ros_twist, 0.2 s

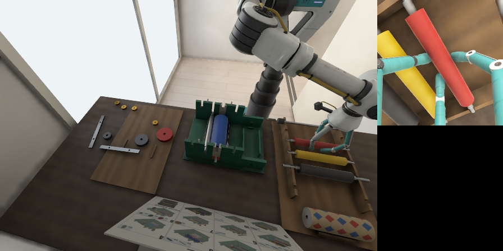R 484 125 46, 0 0 -100, -49 87 0, 31, tips 0 -21 199, 20 13 203, -19 11 200. Base. Camera 947 -266 644, -61 -17 -77, -22 97 -4

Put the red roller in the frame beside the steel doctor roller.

twist: {linear: {x: 0.000, y: 0.000, z: 0.000}, angular: {x: 0.00, y: 0.00, z: 0.00}}
gripper: {position: 0.016}
thumb: {thumb_x: 0.000, thumb_y: 0.000, thumb_z: 0.000}
index: {index_x: 0.000, index_y: 0.000, index_z: 0.000}
middle: {middle_x: 0.000, middle_y: 0.000, middle_z: 0.000}
cmd_vel: {linear: {x: 0.000, y: 0.000}, angular: {z: 0.00}}
